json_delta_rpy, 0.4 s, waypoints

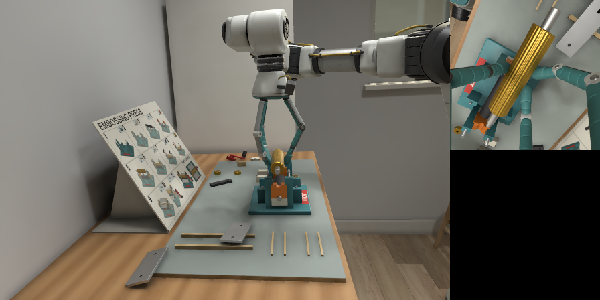R 442 -133 147, 1 1 -100, 99 -17 1, 25, tips 0 -28 199, 12 8 197, -11 9 197. Base. Camera 556 721 379, -1 -97 -23, -100 2 -6

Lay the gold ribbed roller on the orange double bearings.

{"arm": {"position": {"x": -16.4, "y": -95.1, "z": -2.0}, "rotation": {"roll": -0.3, "pitch": 0.4, "yaw": 0.0}, "grip": 0.05, "thumb": {"thumb_x": 0.0, "thumb_y": 20.7, "thumb_z": -6.3}, "index": {"index_x": 1.4, "index_y": -13.3, "index_z": -2.2}, "middle": {"middle_x": -0.8, "middle_y": -13.3, "middle_z": -3.1}}, "base": {"forward": -0.1, "left": 0.1, "turn_left": 0.0}}
